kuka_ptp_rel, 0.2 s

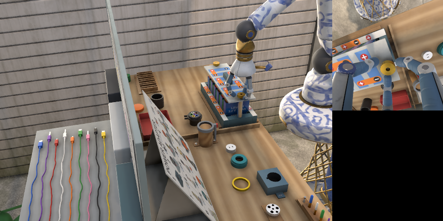R joints 13 5 15 123 -2 51 -39, 405 9 150, 0 0 -100, 75 66 0, 38, tips 0 -28 146, 23 13 146, -23 13 146. Torso joints 531. Base. Camera 857 1107 838, -12 -83 -54, -98 17 -5

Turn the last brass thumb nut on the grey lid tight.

PTP_REL {A1 1.34, A2 0.03, A3 1.28, A4 -0.01, A5 0.00, A6 0.04, A7 -23.26}
GRIP(38.5)
